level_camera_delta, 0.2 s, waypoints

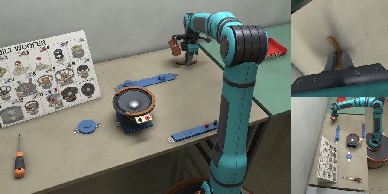R 244 881 1286, 0 100 0, 20 0 -98, 24. Camera 901, 2 66 75, 100 -3 0

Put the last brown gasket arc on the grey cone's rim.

R500504500500500500476
